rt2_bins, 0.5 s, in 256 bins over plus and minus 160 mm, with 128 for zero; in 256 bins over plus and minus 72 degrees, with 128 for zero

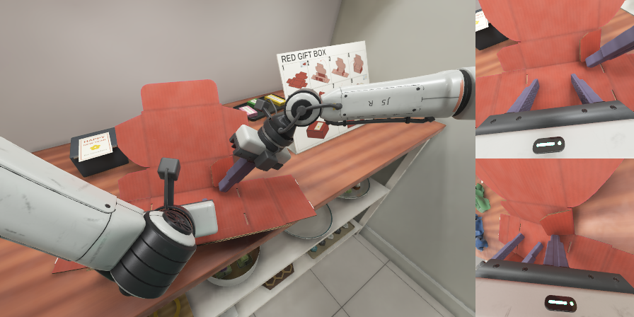R 477 -84 29, 16 56 -81, 4 -82 -57, 0. L 443 19 20, 72 -4 -70, -5 -100 0, 84. Base. Camera 150 -24 393, 74 -21 -64, -28 -96 0

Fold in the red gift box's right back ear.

0 109 86 135 128 128 128 255 128 128 128 128 128 128 87 128 128 128
